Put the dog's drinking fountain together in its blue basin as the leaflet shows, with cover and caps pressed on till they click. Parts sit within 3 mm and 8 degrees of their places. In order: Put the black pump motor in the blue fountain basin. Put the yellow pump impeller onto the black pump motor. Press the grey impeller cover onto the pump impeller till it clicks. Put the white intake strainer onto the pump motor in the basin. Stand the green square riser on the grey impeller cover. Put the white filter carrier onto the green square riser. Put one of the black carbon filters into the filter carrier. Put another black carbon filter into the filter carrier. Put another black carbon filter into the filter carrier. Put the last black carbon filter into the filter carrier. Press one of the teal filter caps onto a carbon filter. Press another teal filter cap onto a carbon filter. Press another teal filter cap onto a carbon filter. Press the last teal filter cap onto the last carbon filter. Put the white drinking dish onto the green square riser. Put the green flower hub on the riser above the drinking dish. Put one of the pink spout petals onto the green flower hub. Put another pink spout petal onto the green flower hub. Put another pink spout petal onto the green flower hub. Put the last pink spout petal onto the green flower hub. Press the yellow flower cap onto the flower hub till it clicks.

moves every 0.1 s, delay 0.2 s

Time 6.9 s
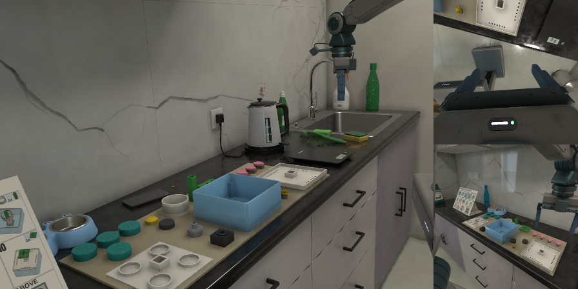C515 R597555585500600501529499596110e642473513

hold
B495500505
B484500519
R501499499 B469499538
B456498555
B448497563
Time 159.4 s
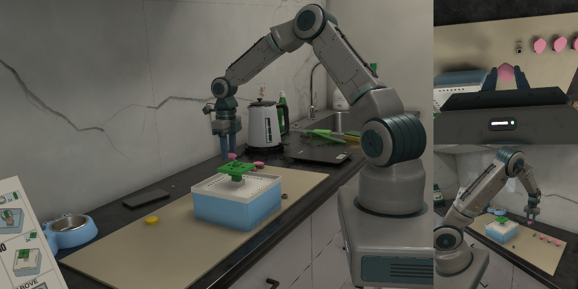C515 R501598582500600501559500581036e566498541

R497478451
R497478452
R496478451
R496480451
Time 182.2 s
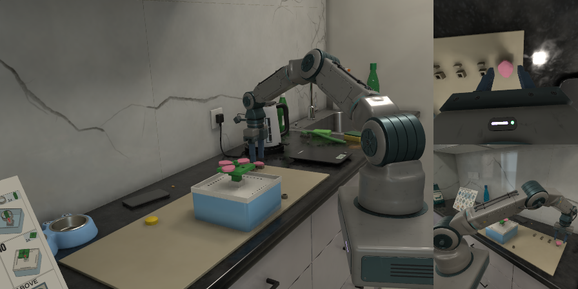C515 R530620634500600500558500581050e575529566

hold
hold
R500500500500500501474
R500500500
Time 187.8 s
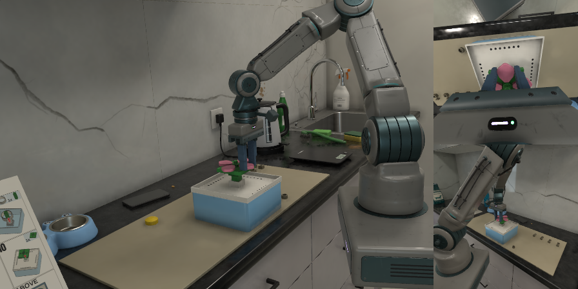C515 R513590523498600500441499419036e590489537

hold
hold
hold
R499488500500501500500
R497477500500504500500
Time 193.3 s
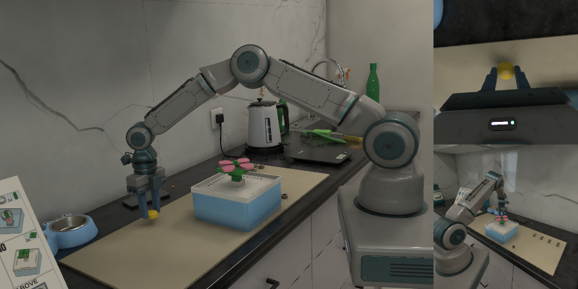C515 R442619522500600500559500581036e520521516

R531461504e531463504
R543469506e538461505
R549475507e541462502
R551478506e541464499
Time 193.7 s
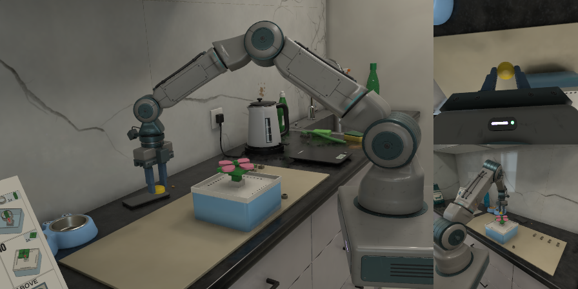C515 R451601523500600500559500581036e529507516

R550478505
R550478506
R551479506
R551479506
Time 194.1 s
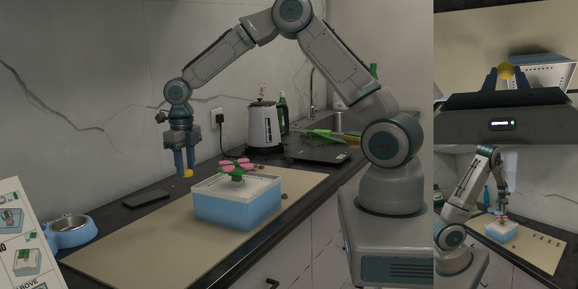C515 R472591526499600500559500581036e547492515

R550478506
R548479506
R545482506
R532495504
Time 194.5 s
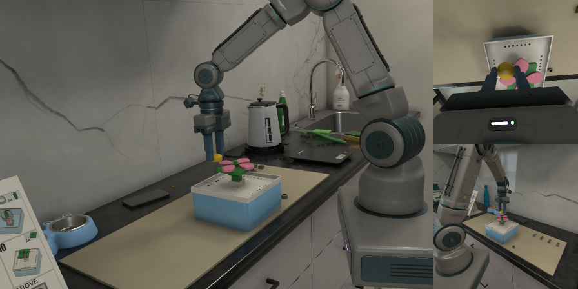C515 R493582528499600500559500581036e565480508

R517508502
R505510502
R501504501
hold
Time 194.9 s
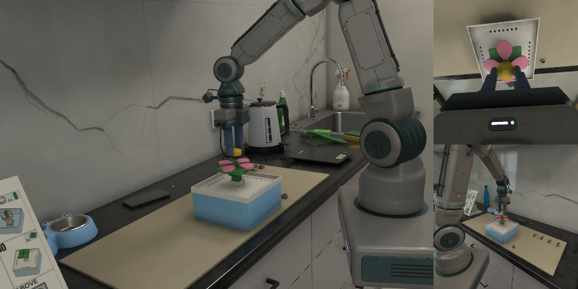C515 R505582529500600500559500581036e574475502

hold
hold
hold
hold
R501505501
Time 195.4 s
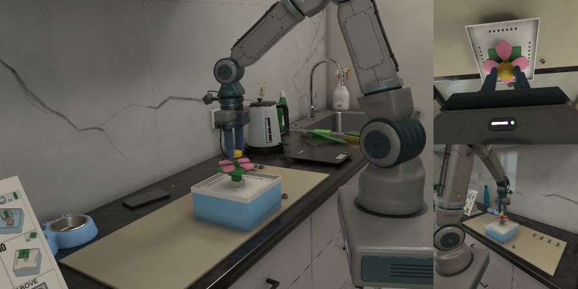C515 R505582529500600500559500581036e574475502

R501510501
R500511500
R500508500
R500507500
R500507500
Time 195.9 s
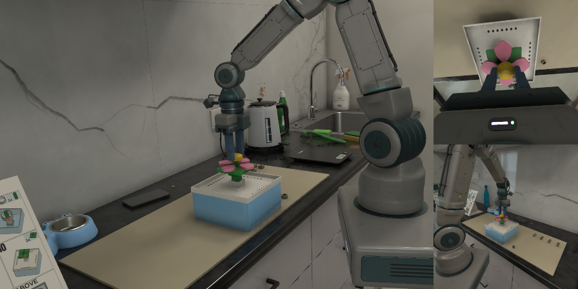C515 R505585529500600500559500581036e573476504

hold
hold
hold
R500504500
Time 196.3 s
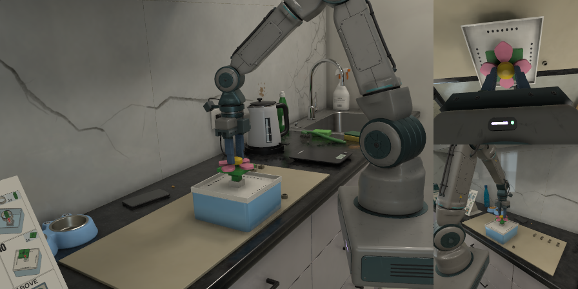C515 R505587529500600500559500581036e572476504

R500506500
R501507500
R501508500
hold
hold
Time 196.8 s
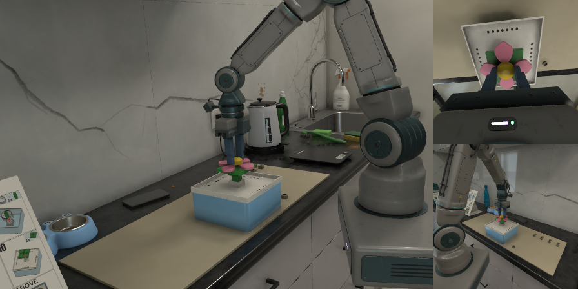C515 R505587529500600500559500581036e572477505

R501504500
R501501500500500499510
R501500500500500500509
hold
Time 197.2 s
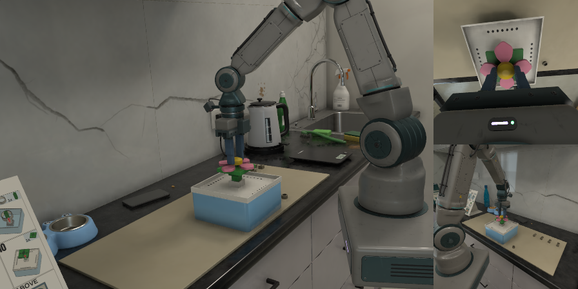C515 R505587529500600500559500581038e572477504

hold
hold
hold
R500491500
R500480501
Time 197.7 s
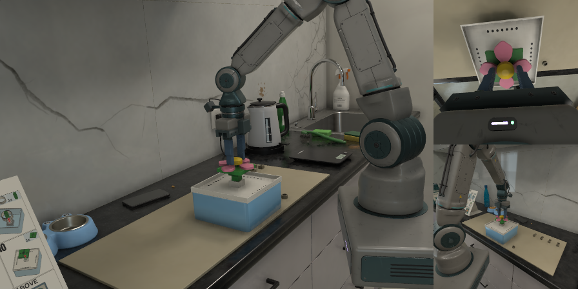C515 R505587529500600500559500581045e572476504

R501469505
R501463510
R502460516
R503459520
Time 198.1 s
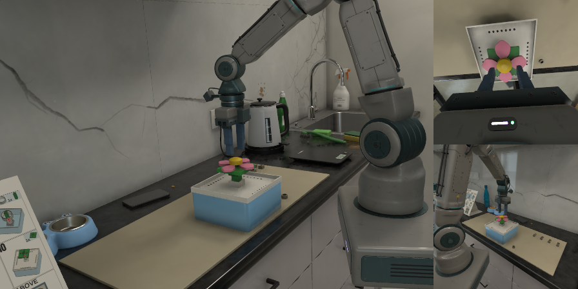C515 R506578531500600500559500581045e575475501

R504461521
R503467519
R502484513
R501501507
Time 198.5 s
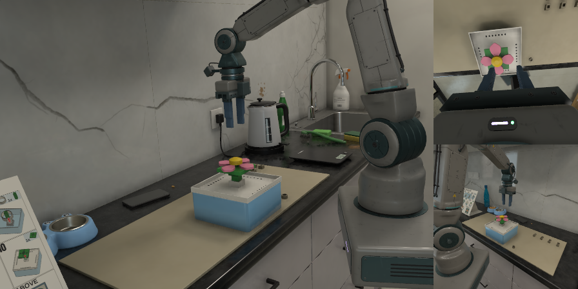C515 R507561539499600500559500581045e580473497

R501507503
R500504501
hold
hold
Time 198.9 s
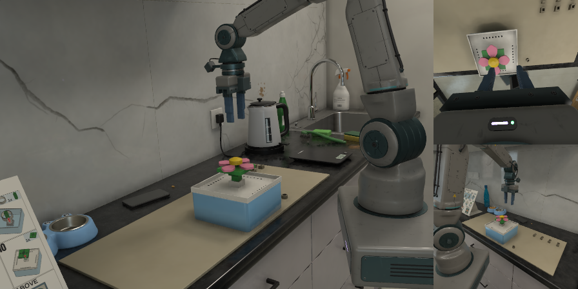C515 R508560542500600500559500581045e580473498

hold
hold
hold
hold
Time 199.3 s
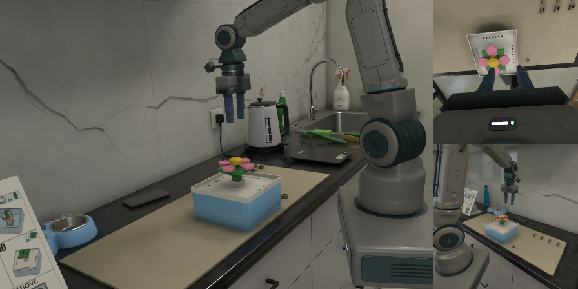C515 R508560541500600500559500581045e580473498

hold
hold
hold
hold
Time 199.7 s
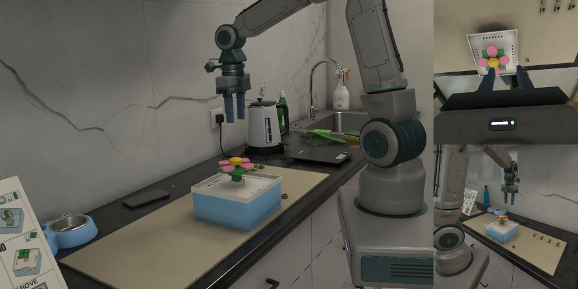C515 R508560541500600500559500581045e580473498

done
